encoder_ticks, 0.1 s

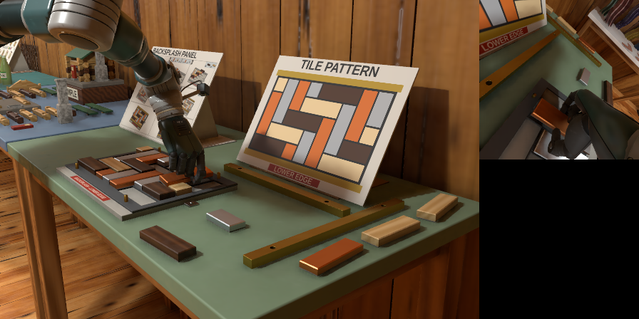R joints 65 99 -92 117 62 -83 139, 295 -495 876, 9 18 -98, -40 -89 -20, 19, tips 17 23 107, 17 69 108, 7 45 63, -10 42 56, -22 42 51. Torso joints 718. Base. Camera -559 -1092 1232, 84 46 -29, 47 -88 -2
2786,3176,1000,3375,2758,1109,3633,19,17,23,107,17,69,108,7,45,63,-10,42,56,-22,42,51,718,0,0,2048

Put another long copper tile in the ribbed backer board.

2778,3168,993,3368,2752,1120,3640,4,17,34,102,19,56,102,7,45,63,-11,42,57,-22,42,51,718,0,0,2048
